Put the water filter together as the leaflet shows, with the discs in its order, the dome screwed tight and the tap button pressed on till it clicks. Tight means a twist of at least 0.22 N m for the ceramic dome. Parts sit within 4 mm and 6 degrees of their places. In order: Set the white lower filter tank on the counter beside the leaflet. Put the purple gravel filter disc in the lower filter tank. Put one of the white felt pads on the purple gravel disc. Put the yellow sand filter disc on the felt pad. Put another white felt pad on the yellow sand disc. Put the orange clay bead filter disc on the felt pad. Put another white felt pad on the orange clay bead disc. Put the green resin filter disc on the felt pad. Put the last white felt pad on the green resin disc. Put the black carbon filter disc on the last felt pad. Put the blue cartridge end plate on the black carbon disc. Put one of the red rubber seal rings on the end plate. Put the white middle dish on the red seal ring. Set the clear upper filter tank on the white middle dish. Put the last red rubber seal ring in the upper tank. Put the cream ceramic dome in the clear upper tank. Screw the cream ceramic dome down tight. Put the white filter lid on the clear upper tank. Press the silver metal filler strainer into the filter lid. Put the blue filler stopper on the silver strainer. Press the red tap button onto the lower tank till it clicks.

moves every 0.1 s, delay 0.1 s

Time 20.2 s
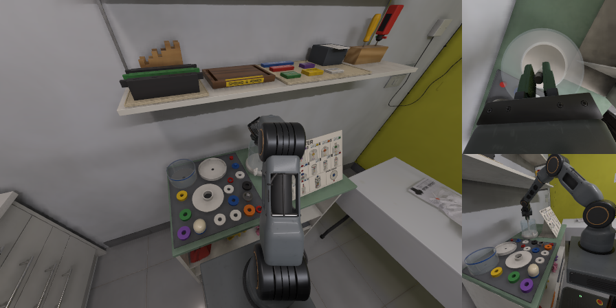C542 R547638422533583545581500441015e529558324

R500499499
hold
hold
hold
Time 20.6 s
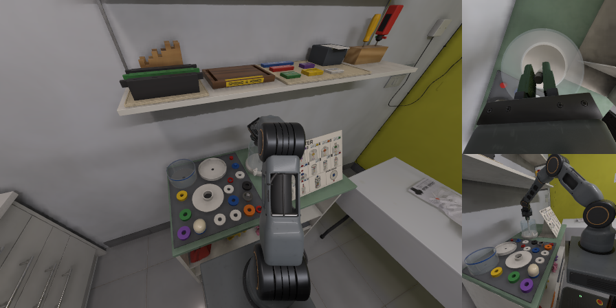C542 R547638422534583545580500440015e529559324

R499496499
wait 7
R500499499500500500529
hold
hold
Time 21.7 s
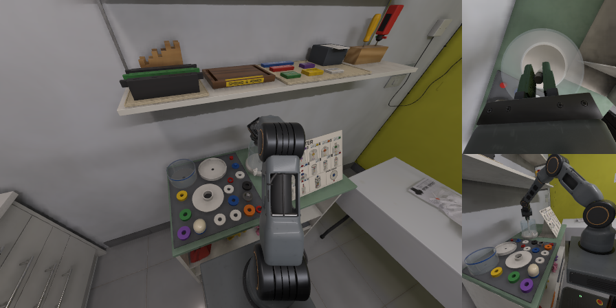C542 R547638422534583545580500440015e529559324

hold
hold
hold
hold
